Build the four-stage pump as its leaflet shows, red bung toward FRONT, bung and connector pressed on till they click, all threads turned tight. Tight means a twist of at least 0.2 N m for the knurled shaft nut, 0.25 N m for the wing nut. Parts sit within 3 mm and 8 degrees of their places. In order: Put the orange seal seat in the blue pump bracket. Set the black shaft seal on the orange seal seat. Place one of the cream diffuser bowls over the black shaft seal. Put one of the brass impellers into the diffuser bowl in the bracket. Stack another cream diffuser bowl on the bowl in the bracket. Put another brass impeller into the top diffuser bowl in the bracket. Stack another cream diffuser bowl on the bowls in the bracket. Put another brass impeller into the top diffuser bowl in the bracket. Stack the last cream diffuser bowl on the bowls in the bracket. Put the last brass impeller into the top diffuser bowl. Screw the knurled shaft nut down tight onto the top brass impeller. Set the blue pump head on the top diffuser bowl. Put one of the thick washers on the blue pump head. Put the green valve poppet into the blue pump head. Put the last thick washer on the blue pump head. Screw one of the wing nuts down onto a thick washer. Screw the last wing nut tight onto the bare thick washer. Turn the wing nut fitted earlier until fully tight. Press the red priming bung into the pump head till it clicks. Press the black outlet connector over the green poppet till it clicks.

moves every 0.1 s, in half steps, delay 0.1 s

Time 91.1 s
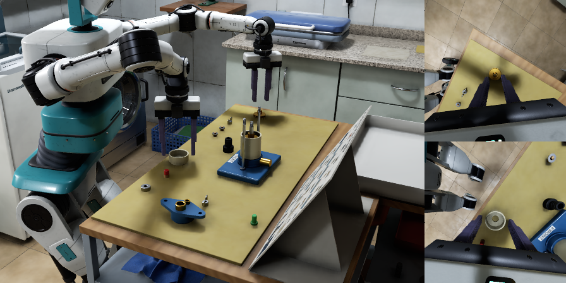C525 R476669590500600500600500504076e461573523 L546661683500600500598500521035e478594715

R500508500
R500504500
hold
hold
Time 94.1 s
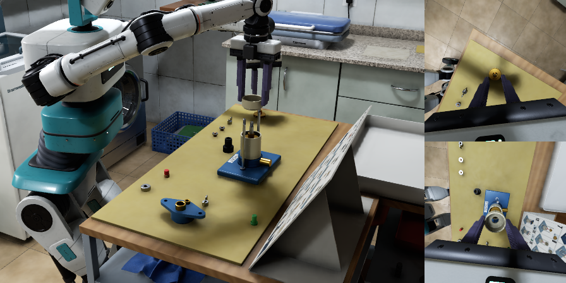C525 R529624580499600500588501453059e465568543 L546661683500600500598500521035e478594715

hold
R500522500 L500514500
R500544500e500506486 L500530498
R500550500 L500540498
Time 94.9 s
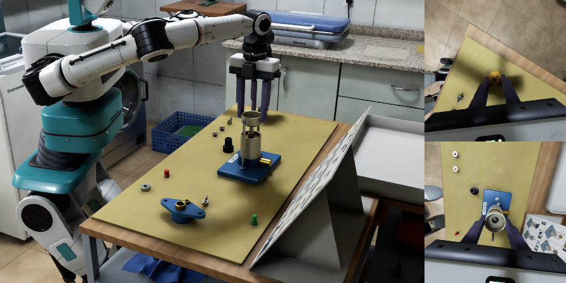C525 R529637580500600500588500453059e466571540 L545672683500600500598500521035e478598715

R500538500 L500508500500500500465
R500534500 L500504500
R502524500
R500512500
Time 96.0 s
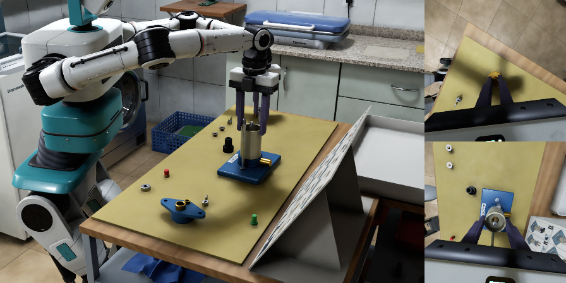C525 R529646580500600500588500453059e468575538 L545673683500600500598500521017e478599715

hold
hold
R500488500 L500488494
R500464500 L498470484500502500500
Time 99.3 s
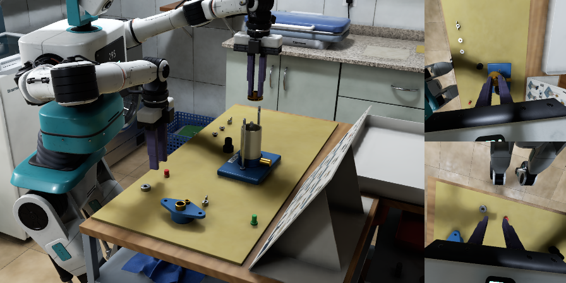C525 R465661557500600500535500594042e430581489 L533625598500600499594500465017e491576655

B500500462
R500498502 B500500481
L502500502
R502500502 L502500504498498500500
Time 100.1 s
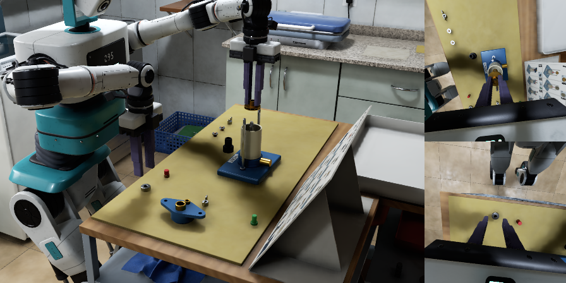C525 R456661548500600500547500588042e415581486 L529625580500600500588500453017e495576644

hold
R500516500 L500518502
R500532500 L500538502
R500544502 L502546502
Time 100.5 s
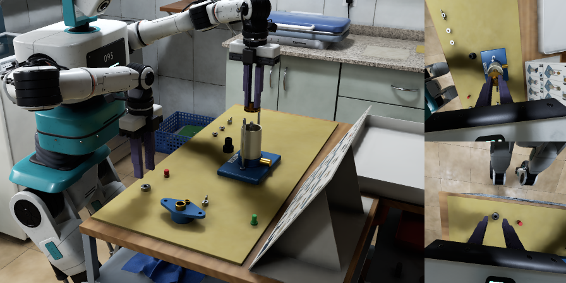C525 R456664548500600500547500588042e416582486 L529628580500600500588500453017e496577645

R500548502 L502544502
R500538500 L500538502
R500526500 L500534500
R500518500 L500530500
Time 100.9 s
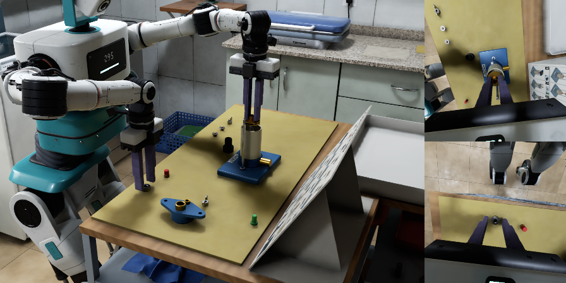C525 R456673548500600500547500588042e418586486 L529638580500600500588500453017e498581647

R500510500500500500460 L500530500
R500504500500500500460 L500526500
R500500500500500500460 L500520500
L500512500
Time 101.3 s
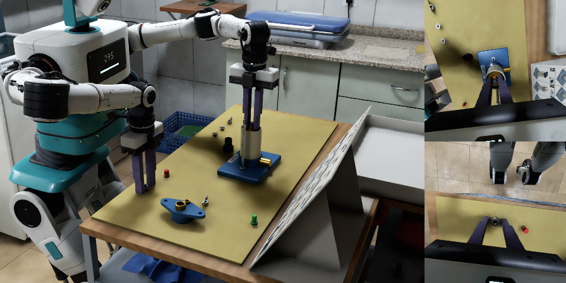C525 R456675548500600500547500588042e419588486 L530644580500600500588500453017e499585648

hold
R500500500500500500475
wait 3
L500500500500500500510
L500500500500500500506
hold
hold
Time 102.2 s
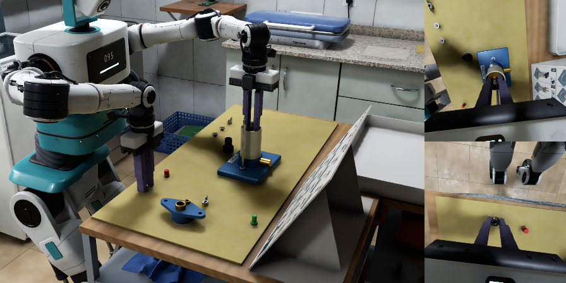C525 R456675548500600500547500588025e419588486 L530645580500600500588500453017e499585649

hold
hold
L500488500
L500468500
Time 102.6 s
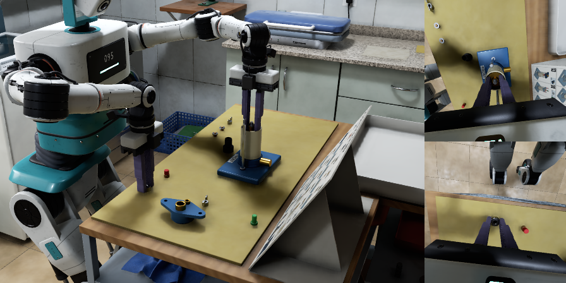C525 R456675548500600500547500588025e419588486 L530645580500600500588500453023e499585649

L498444500
L500426500
L496428506500502500500
L486446516500506500500
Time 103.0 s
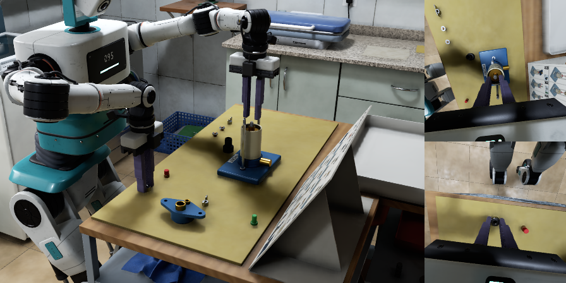C525 R456675548500600500547500588025e419588486 L530633580500600500588500453023e497580647

R504488500500498500500 L475468536500510500513
R514468502500496500500 L461488555502512500500
R534448503500490500500e510470514 L455508563500514500500
R556436503500484500500 L459530559500516502500
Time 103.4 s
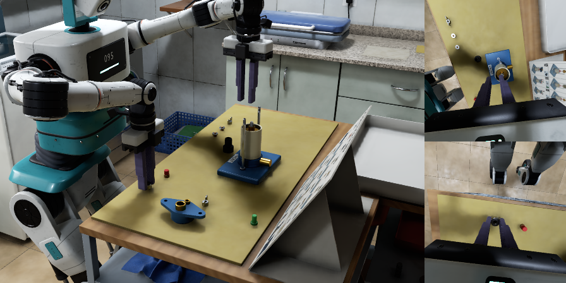C525 R458672548500600500546500589025e419586486 L524625588500600500585500447031e498576656

R572432505500482500500 L463554553502516502500
R582436504498480500500 L465574547502514502500
R586438504498480500500 L467582547500514502500
R586440506500480500500 L467582545500516502500e501534558
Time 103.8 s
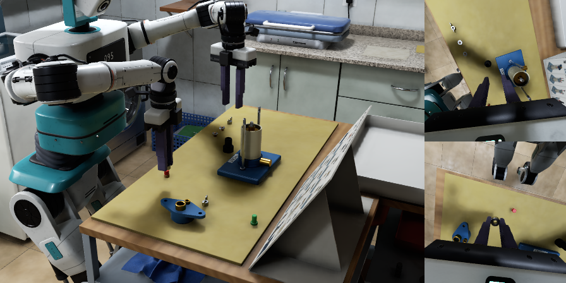C525 R473657549500600500533500594025e425580492 L515636600501600500578499438036e500582672

R586440506500480498500 L467580543500516502500
R586440506500480498500 L469576541500516502500
R586440506500480498500 L477566534500514502500
R586440506500480498500e543480561 L488548520500514500500
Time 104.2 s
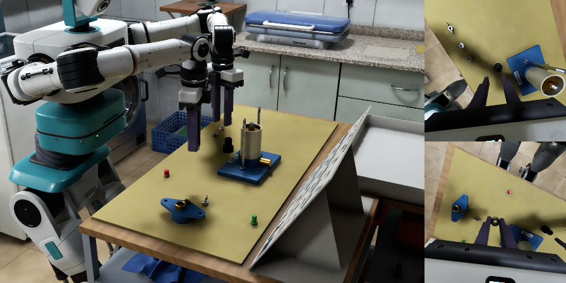C525 R492643550499600500518500598025e435576501 L508654610500600500570499428036e500590685

R586444504498480498500 L494528508502512500500
R586448504498480498500 L496512502
R574460503500480498500
R554474503500480496500 L500500500
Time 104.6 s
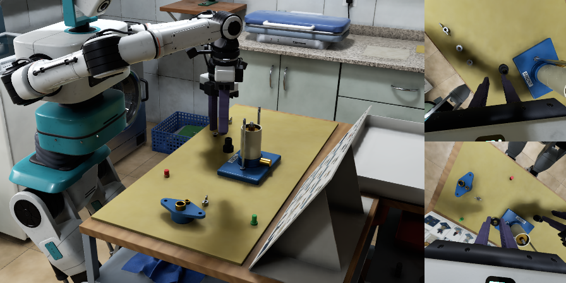C525 R511630551499600500502500600025e445574517 L506661612500600500564500423036e500593687

R534488501498486496500
R516496498498494498500
hold
hold
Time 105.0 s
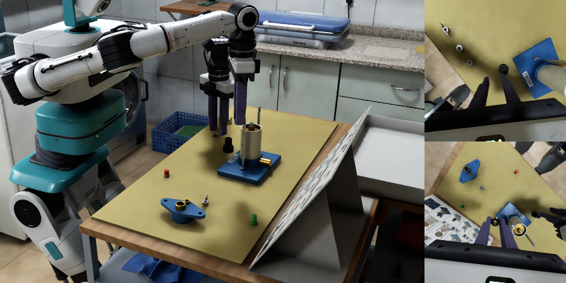C525 R519627552500600500491500600025e450574526 L506661612500600500564500423036e500593687

hold
B500500505
B500500519
R500500502 L500500502 B500500537
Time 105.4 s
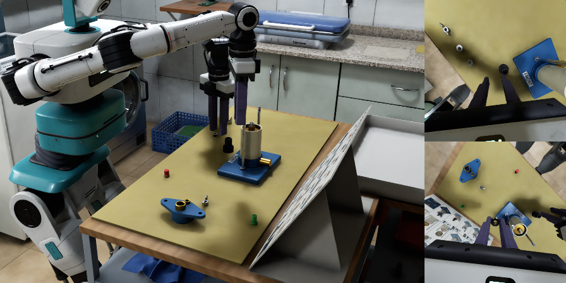C525 R519627552500600500490500600025e450574526 L506661613500600500564500423036e499593688

B500500550
R500500504 B500500554
B500500549
L500500500 B500500537
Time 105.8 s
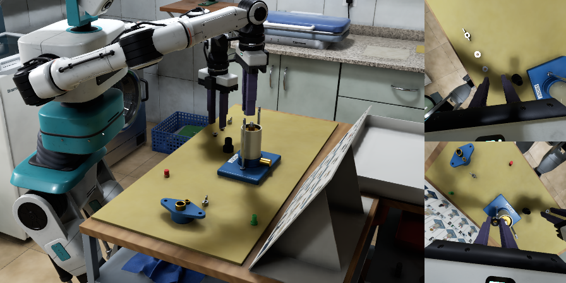C525 R527627571500600500477500597025e462574535 L505661629500600500574500433036e488593702

B500500519
L500500498500500500500
R500500496 L500500496
hold
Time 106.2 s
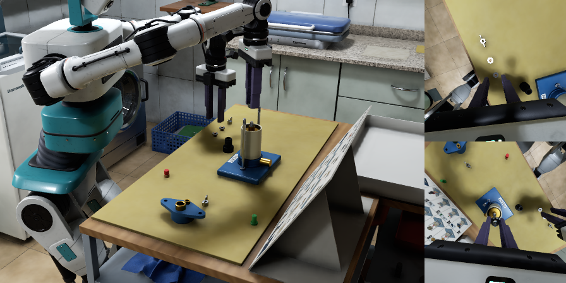C525 R529627581500600500470500595025e468574540 L504661637500600500579500439036e481594709

hold
R500516502500496500500
R502534500500492500500
R502542500500490500500
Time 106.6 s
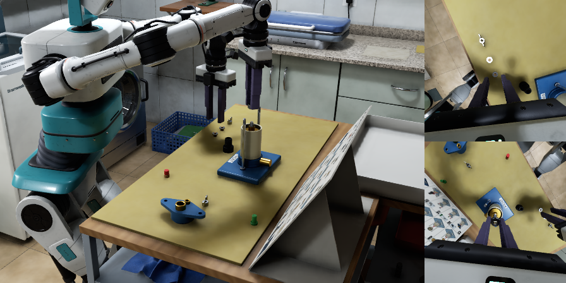C525 R529628580500600500469500595025e468575539 L504661637500600500579500438036e482594708

R500540500500490500500
R500532500500492500500
R500520500
R500514500500498500500
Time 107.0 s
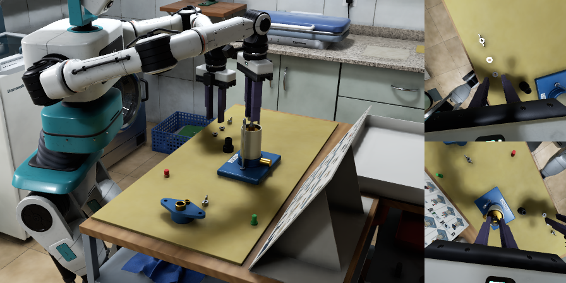C525 R530637580500600500462500593025e469579537 L504661637500600500579500438036e482594708

R500512500500506500500
R502510500500546500500
R502502500500588500500
R502500500500606500500
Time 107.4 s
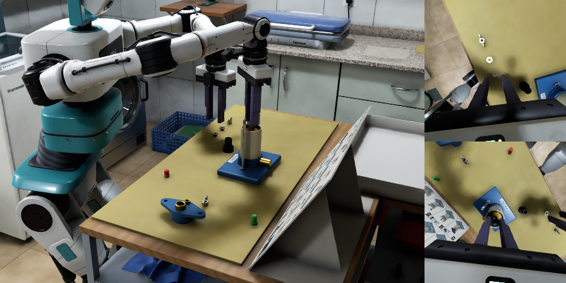C525 R529639580500600500476500597024e469580537 L504661637500600500579500438036e482594708

R502500500500608500500
R502500500500608500500e498486506
R502500500500610500500
R502500500500610500500
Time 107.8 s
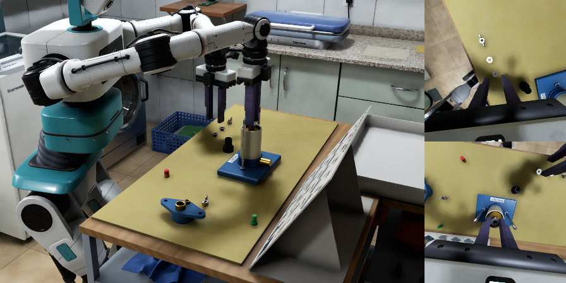C525 R529639580500600500554500584024e468578537 L504661637500600500579500438036e482594708

R502500500500608500500
R502500500500608500500
R502500500500608500500
R502500500500608500500
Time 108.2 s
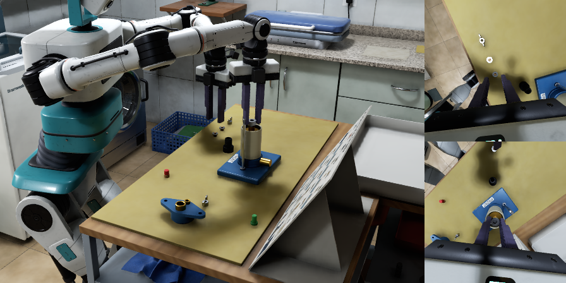C525 R529639580500600501599500515024e468576537 L504661637500600500579500438036e482594708

R502500500500608500500e496484508
R502500500500608500500
R500500500500608500500
R500500500500608500500
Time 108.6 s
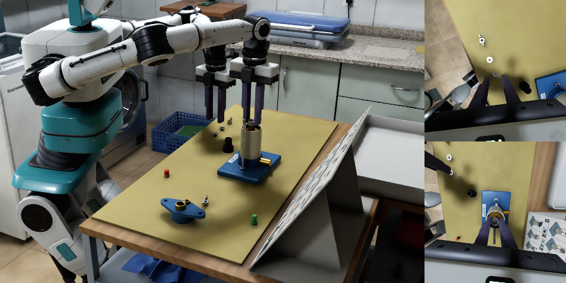C525 R530640580500600500578500437024e467573538 L504661637500600500579500438036e482594708

R500500500500608502500
R500500500500608502500
R500500500500608500500e496484510
R500500500500606500500
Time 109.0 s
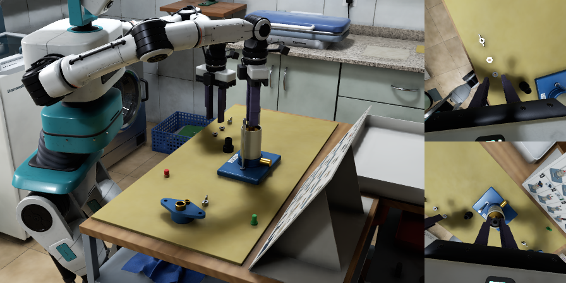C525 R530640580500600500505500400024e466571540 L504661637500600500579500438036e482594708

R500500500500606500500
R500500500500608500500
R500500500500608500500
R500500500500608500500
